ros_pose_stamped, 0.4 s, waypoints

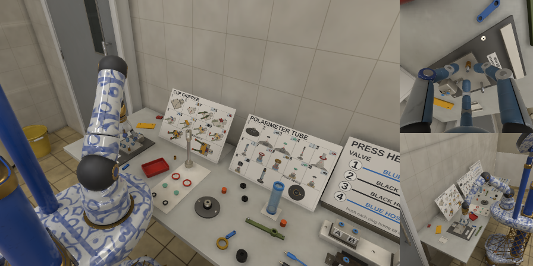R 404 361 876, 10 -1 -100, -47 88 -6, 33, tips 0 -25 147, 21 12 147, -22 13 146. Base. Camera -164 -531 1631, 66 49 -57, 61 -79 2
pose: {position: {x: 0.4041, y: 0.3607, z: 0.8762}, orientation: {x: -0.245, y: 0.968, z: -0.017, w: 0.046}}
gripper: {position: 0.0335}
thumb: {thumb_x: 0.0000, thumb_y: -0.0246, thumb_z: 0.1467}
index: {index_x: 0.0212, index_y: 0.0123, index_z: 0.1465}
middle: {middle_x: -0.0216, middle_y: 0.0128, middle_z: 0.1463}
base: {forward: 0.0000, left: 0.0000, turn_left: 0.000}

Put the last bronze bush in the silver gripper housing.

pose: {position: {x: 0.4388, y: 0.2852, z: 0.8985}, orientation: {x: -0.045, y: 0.990, z: 0.070, w: 0.116}}
gripper: {position: 0.0332}
thumb: {thumb_x: 0.0000, thumb_y: -0.0247, thumb_z: 0.1467}
index: {index_x: 0.0220, index_y: 0.0123, index_z: 0.1466}
middle: {middle_x: -0.0210, middle_y: 0.0123, middle_z: 0.1464}
